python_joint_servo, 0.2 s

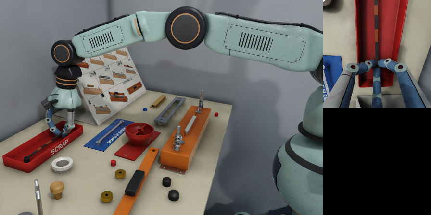R joints -16 66 37 4 61 31, 660 227 23, 7 13 -99, 96 -29 3, 8, tips 0 -12 147, 11 5 146, -11 6 147. Torso joints 212. Base. Camera 51 748 437, 42 -82 -38, -88 -48 7
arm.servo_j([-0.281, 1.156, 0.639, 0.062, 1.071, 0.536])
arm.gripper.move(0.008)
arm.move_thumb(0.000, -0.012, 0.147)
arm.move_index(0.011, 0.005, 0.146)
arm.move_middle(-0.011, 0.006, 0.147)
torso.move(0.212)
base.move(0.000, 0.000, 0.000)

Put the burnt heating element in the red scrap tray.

arm.servo_j([-0.291, 1.165, 0.626, 0.029, 1.078, 0.559])
arm.gripper.move(0.000)
arm.move_thumb(0.000, -0.001, 0.142)
arm.move_index(0.000, -0.002, 0.140)
arm.move_middle(-0.001, -0.001, 0.141)
